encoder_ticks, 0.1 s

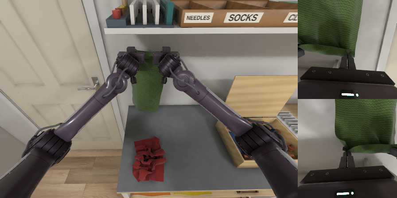R joints 61 23 -53 89 4 -60 53, 758 -74 1296, 98 0 -18, 0 100 0, 2. L joints 56 18 -47 89 12 -59 39, 758 75 1297, 98 0 -18, 0 100 0, 2. Torso joints 829. Base. Head 0 42. Camera 142 0 1547, 74 0 -67, 0 -100 0
2745,2305,1450,3064,2091,1366,2647,2,2687,2253,1518,3062,2179,1372,2494,2,829,0,0,2048,2047,2526

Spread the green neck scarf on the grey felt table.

2743,2307,1453,3066,2090,1368,2647,0,2689,2252,1515,3060,2182,1372,2494,0,829,0,-5,2048,2048,2527
